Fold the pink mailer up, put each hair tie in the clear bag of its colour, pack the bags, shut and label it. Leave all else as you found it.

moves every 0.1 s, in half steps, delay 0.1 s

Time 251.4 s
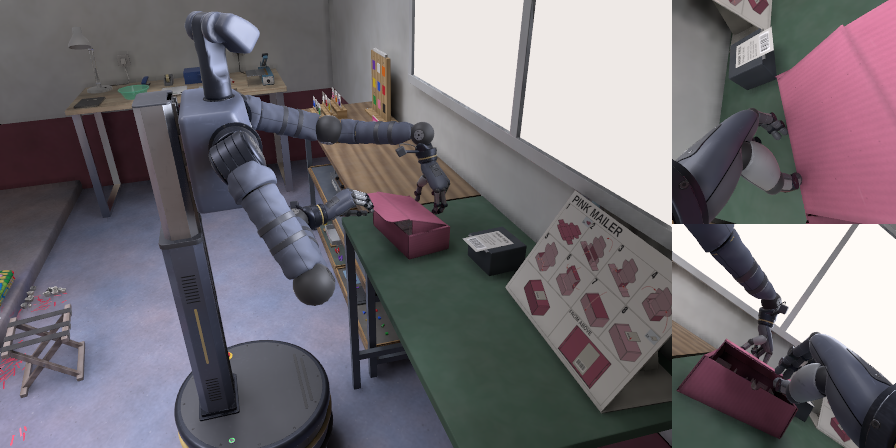C528 R512674587575559531554419523004t515537624i521556626m504556625r487557622l472559609e480668487 L562687615480596519441473576061t515491624i523415625m506415625r490460566l478461560e487636658

R509496504493500516500
R509498504493500516500 Lt506491501
R507498503494500513500
R504500502495500508500
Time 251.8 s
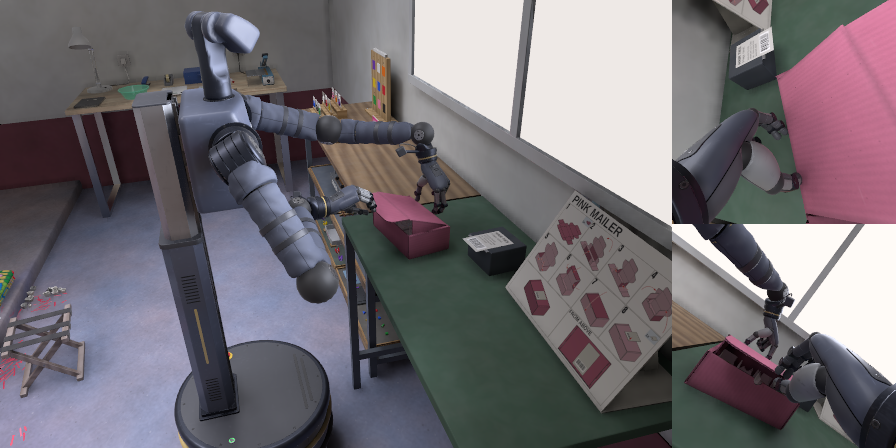C528 R514674588567569528564428527004t515537625i521556626m504557625r487557622l472559609e482668488 L562687615480596519441473576061t515491624i523415625m506415625r490460566l478461560e487636657

hold
Lt507491500
hold
R504500502
R510500505
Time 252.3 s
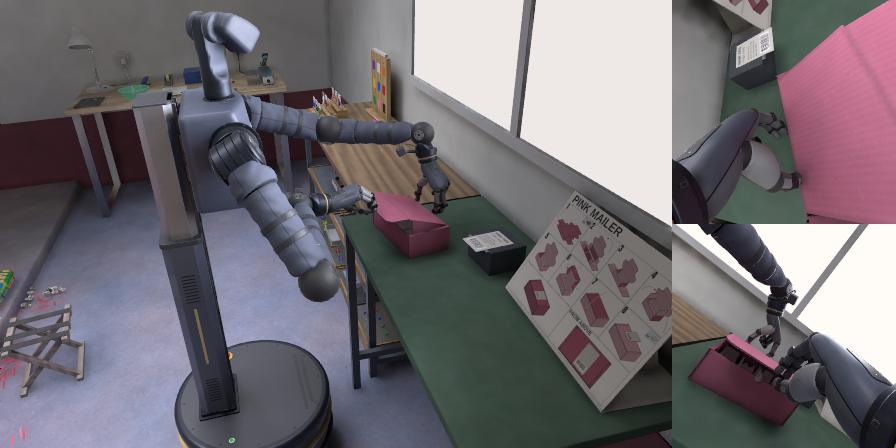C528 R514674588565571527565430528004t515537625i521556626m504557625r487557622l472559609e482668489 L562687615480596519441473576061t515491625i523415625m506415625r490460566l478461560e487636657

R517500509
R519502508502500499500
R517506506502500496500
R515510505505500490500 Lt506491499
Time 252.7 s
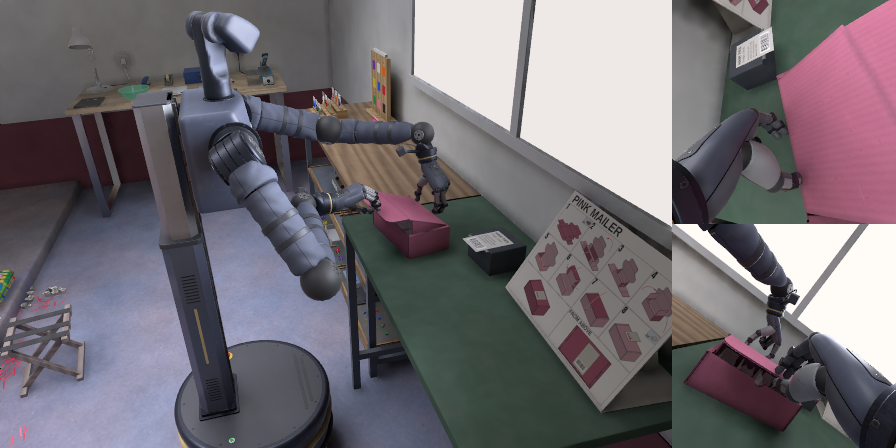C528 R517674589566570528564428527004t515537625i521556626m504556625r487557622l472559609e483667489 L562687615480596519441473576061t515491625i523415625m506415625r490460566l478461560e487636657

R515514505507500484500t500501500e496500498
R515516505508500479500e496502500
R516516507510500478500e494504501
R516512507509500480500t500504499e496506505
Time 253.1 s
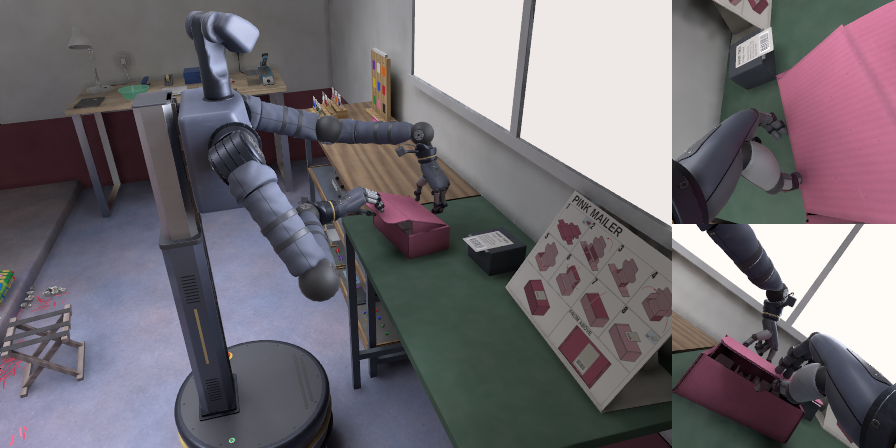C528 R521676591577556532551417522007t515534625i521556626m504557625r487557622l472559609e482668489 L561687616480596519441473576060t515491624i523415625m506415625r490460566l478461560e487636658

R516508507507500484500m500499501
R510506505504500491500t500505498
Rt500505498 Lt507491500
Rt500505498i500499499
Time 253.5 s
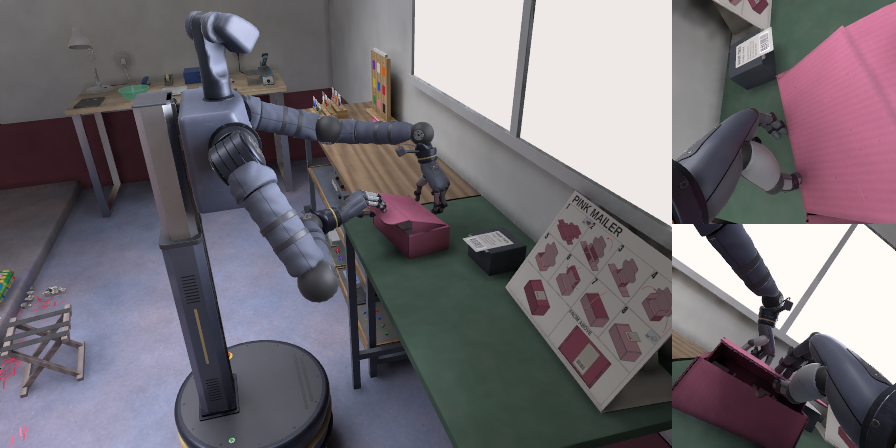C528 R522677591580550533546413519006t515536624i521557626m504557626r487557622l472559609e481669490 L561687616480596519441473576061t515491624i523415625m506415625r490460566l478461560e487636658

Rt500505499m500498499
R502502499
R492502495t500502500i499500500m500497499r500499500l500499500
R486502492499500503500t501504499i500497500r500494500l500494500 Lt507491501
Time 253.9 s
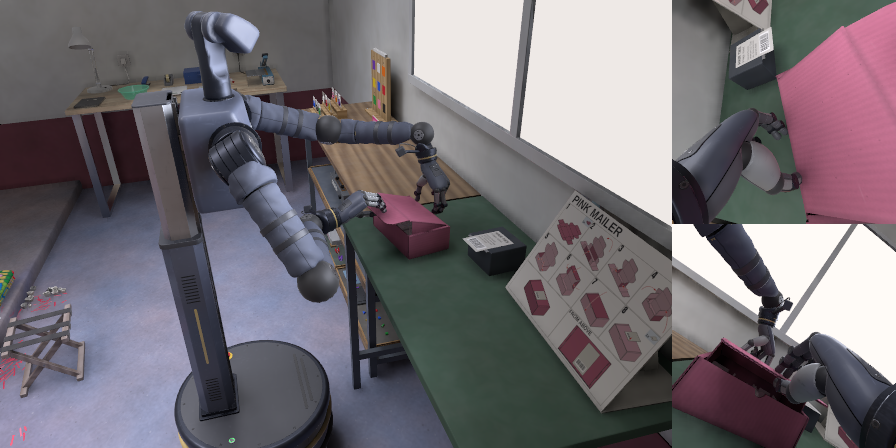C528 R521677591580550533546413519004t515538624i521557625m504557626r487557622l472559609e481669489 L562687616480596519441473576061t515491624i523415625m506415625r490460566l478461560e487636658

R480500491499500505500t501507497i500495498m500496498
R480498491496500509500t501506498i500495498
R487496494493500516500t500504499i500498499m500498499 Lt503491500
R491494496491500524500t500505499 Lt499491500
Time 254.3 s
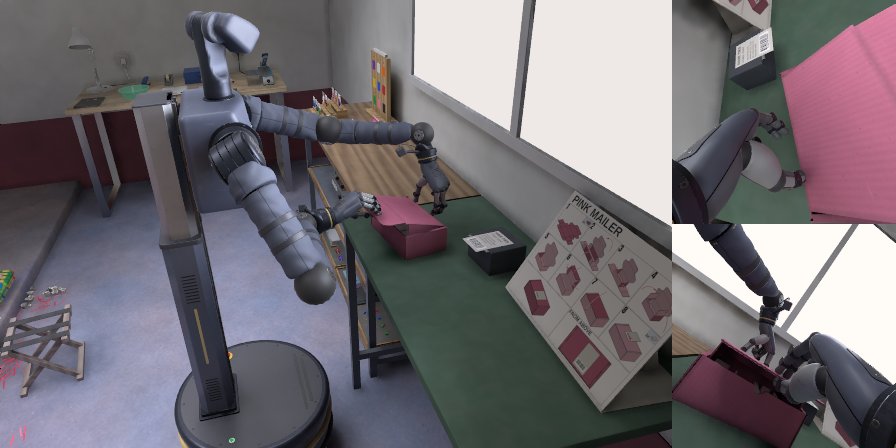C528 R517677589577556532552417522003t515537624i521555625m504556625r487553623l472553609e479669488 L561687615480596519441473576060t522490625i523415625m506415625r490460566l478461560e487636658

R496494498488500531500t500507497i500498499e514492503 Lt497492500
R497492499486500534500t500507498 Lt496492500
R500492500484500535500t500506498i500499500 Lt495492499
R503492501484500535500t500508498 Lt494492499
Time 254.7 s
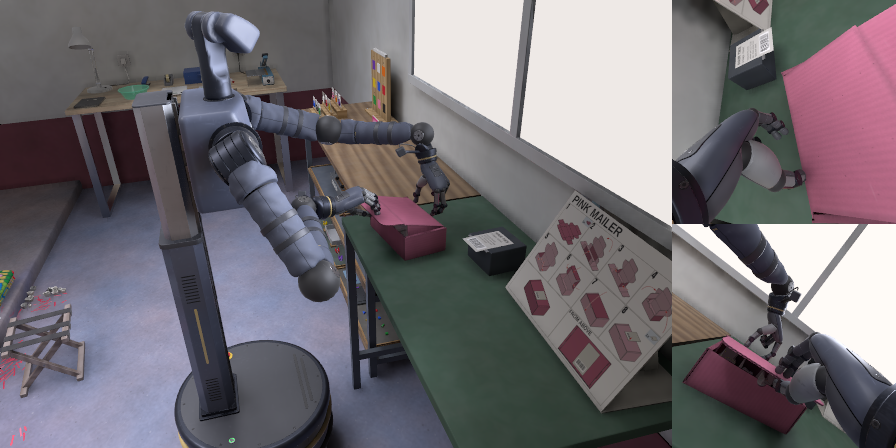C528 R516676589561575525569434529007t515535625i521556625m504558626r487555623l472553609e483667490 L561687615480596518441473576060t521490625i523415625m506415625r490460566l478461560e487636658

R507494503484500535500t500510497i500498500m500495498 Lt493492499
R508496502488500531500t500510497e528488523 Lt493493499
R509500504t500509497i500499499m500495498r501496498 Lt493494500
R509504504500500500500t500509498m500496499 Lt499503500
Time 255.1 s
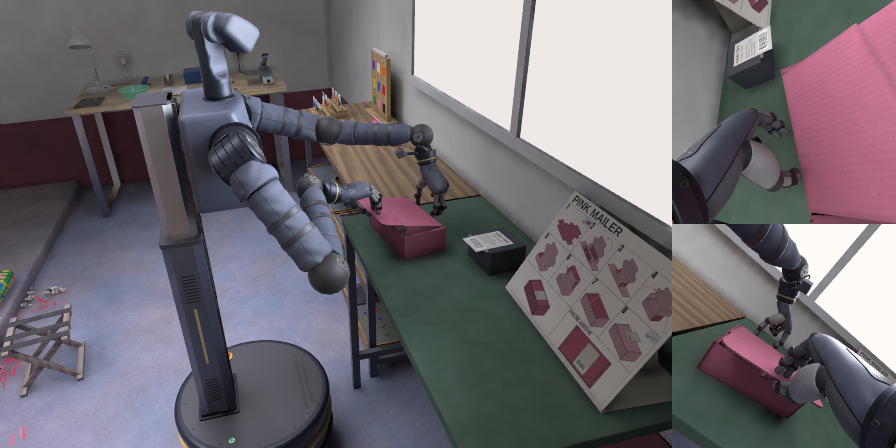C528 R517675589546587519580450534009t515533625i521556625m504558626r487554623l472553609e488666494 L561689615480596518441473576053t514483624i523415625m506415625r490460566l478461560e486637658

R507506503505502492500 Lt501506500
R505506501507502489500t500512496i499499500 Lt502507500
R505508501509500483500t500514496i499498500m501496499 Lt503506500
R505510501509500480500t500513496i500499500 Lt504506500
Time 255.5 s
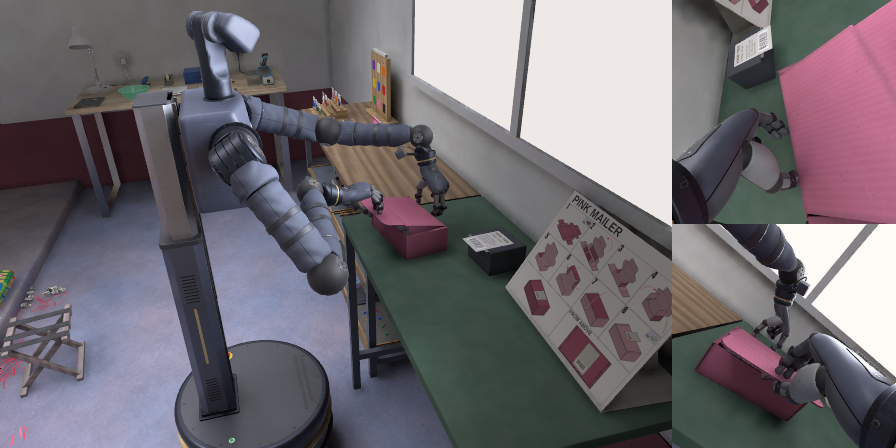C528 R518676590554581522575442531008t515533625i521555625m504557626r487553622l472553609e486667492 L561689615481597518441474576058t512488624i523415625m506415625r490460566l478461560e486637658

hold
Rt501511497m500497499 Lt506504501
Lt507503501
Lt508502501
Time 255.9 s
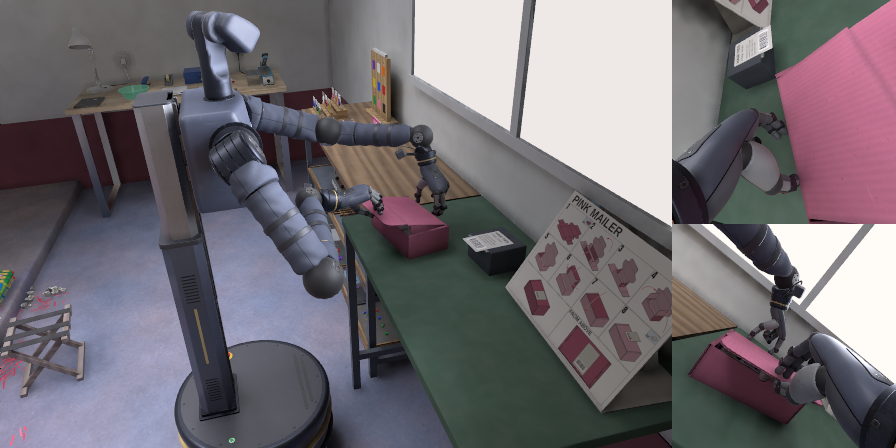C528 R519676590558578524572437530007t514533625i521555625m504557626r487553622l472553609e484667491 L561689616481597518441474577062t512492624i523415625m506415625r490460566l478461560e486637658

hold
Rt501507498m500498499r500498499 Lt508501500
R500500500t500501500m500499500r500499500 Lt509500500
R497498499t500499500i500501500m500501500r500501500l500501500
R497496499t500498500i500503500m500503500r500503500l500503500 Lt508499500
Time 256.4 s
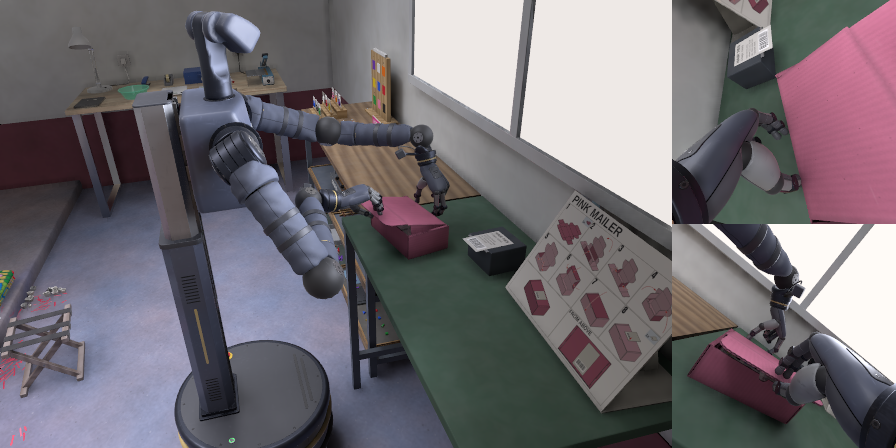C528 R518676590558578524572438530010t514531625i521555625m504557626r487553622l472553609e484667491 L561689616481597518441474577063t515493624i523415625m506415625r490460566l478461560e486637658

R497492499t501498499i500505500m500505500r500505500l500505500 Lt507498500
R495490499t501497499i500507500m500508500r500509500l499508500
R491492496502500496500i500508501r500509499l500508500 L499496498t503498500
R480494491505498490500t501499500i500505501m500503500l500508500e490500487 L500488500t500498500
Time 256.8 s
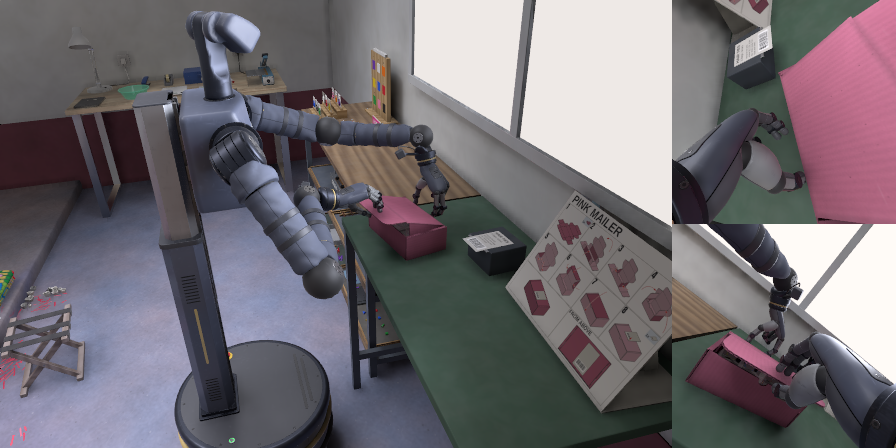C528 R517675589559577524571437530020t514528624i521562625m504565626r487562622l472561609e483668491 L561689615480597517441474576061t521492624i523415625m506415625r490460566l478461560e486637658

R470496485507498484500t501501500l501506500e482500478 L503478501t496499500
R466498483508498481500m500499499e477502477 L503476501t494499500
R471498487507498484500 L503480501t495500500
R485500495504498491500t500501500 L501490502
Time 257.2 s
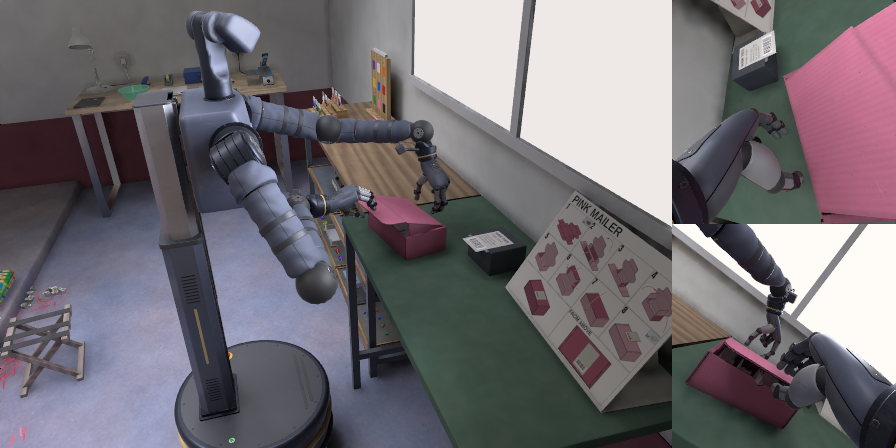C528 R511674586567568529563427527021t515529624i521564625m504565625r487565621l473566609e479668486 L562684615481597517441474576060t516490624i523415625m506415625r490460566l478461560e487635659

hold
hold
R500500500 L500500500
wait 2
R497498499
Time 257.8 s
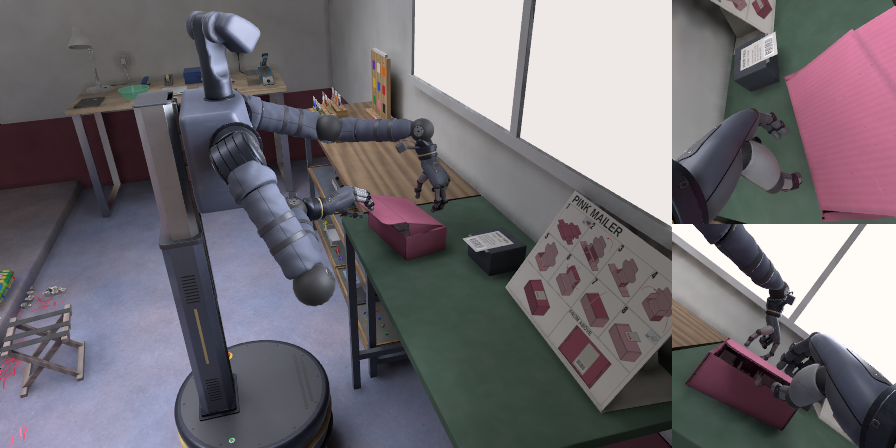C528 R510673586568567530561426527020t515529624i521564625m504565625r487565621l473566609e479668486 L562684615480596517441474576060t515491624i523415625m506415625r490460566l478461560e487635659

R496498498 L500498500
hold
hold
hold
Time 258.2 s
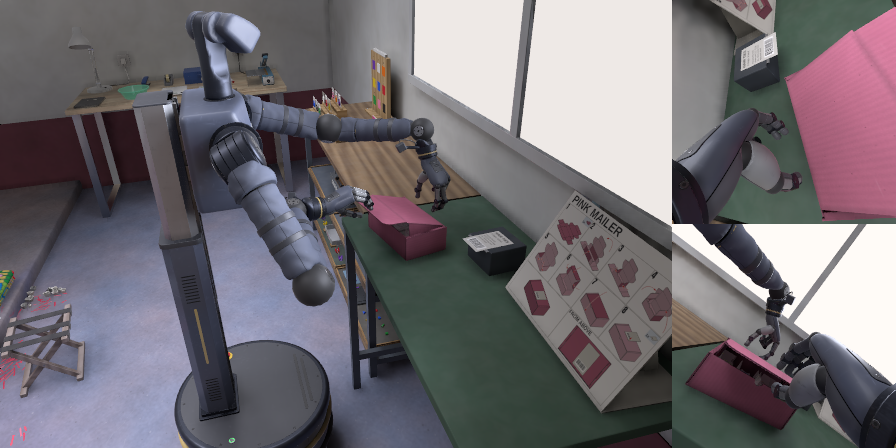C528 R510673586568567530561426527020t515529624i521564625m504565625r487565621l473566609e479668485 L562684615480597517441474576060t515491624i523415625m506415625r490460566l478461560e487635659

Rt500505500i500495500m500496500r500495500l500495500
hold
Rt500505500i500495500m500496500l500495500
R500500500t500505500i500494500m500496500r500495500l500495500
Rt500504500i500495500m500496500r500495500l500495500
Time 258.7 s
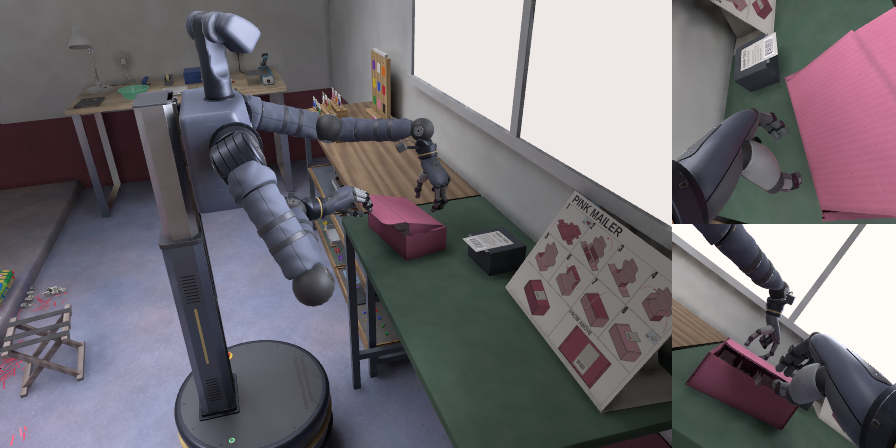C528 R510673586568567530561426527009t515535624i521559626m504560625r487559621l472560609e479668485 L562684615480597517441474576060t515491624i523415625m506415625r490460566l478461560e487635659

Rt500504500i500494500m500496500r500495500l500495500
Rt500505500i500494500m500496500r501495500l500495500
Rt500505500m500496500r500495500l500496500
Rt500505500m500495500r500496500
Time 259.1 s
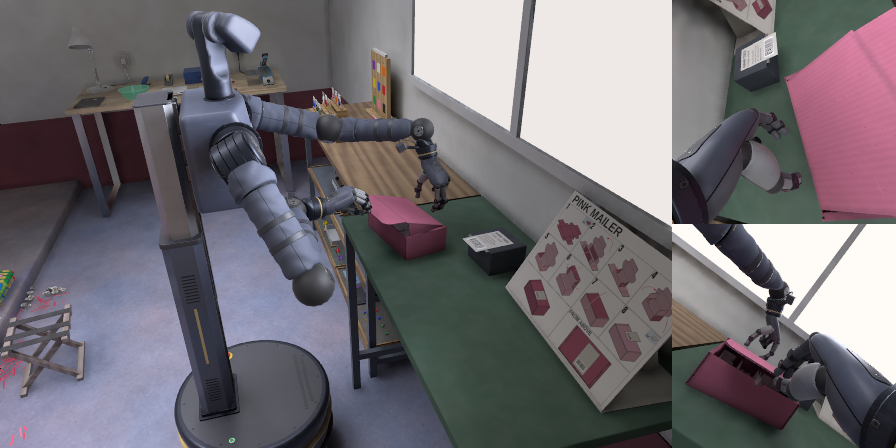C528 R510673586568567530561426527000t515540625i521552626m504555625r487553622l472554609e479668485 L562684615480596517441474576060t515491624i523415625m506415625r490460566l478461560e487635659

Rt500502500m500498500r500498500
Rt500506498i499496498
Rt500507498i499495498
hold
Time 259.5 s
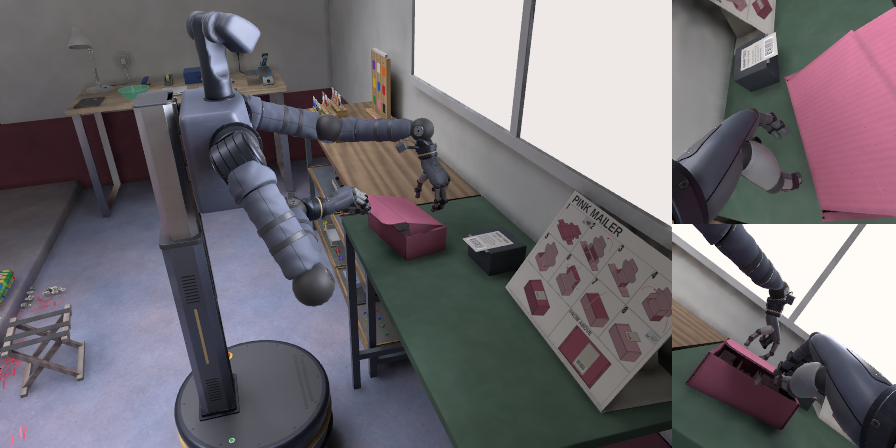C528 R510673586568567530561426527000t514542624i521552626m504553625r487551622l472553609e479668485 L562684615480596517441474576060t515491624i523415625m506415625r490460566l478461560e487635659

Rt501505499i500496499 L495502499
L484506493500496500500
L476512491500494500500
Rt501503499 L480514493
